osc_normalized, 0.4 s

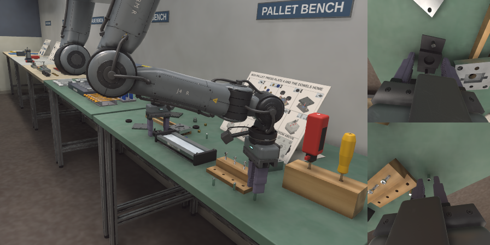R 240 -333 45, 0 0 -100, -40 -92 0, 22. L 281 235 13, 0 0 -100, 99 -15 0, 60. Base. Camera -308 -756 408, 56 77 -29, 81 -58 4

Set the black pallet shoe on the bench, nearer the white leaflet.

[0.000, 0.000, 0.000, 0.000, 0.000, 0.000, 0.52, 0.002, 0.004, -0.001, 0.000, 0.000, 0.000, 0.57, 0.000, 0.000, 0.000]
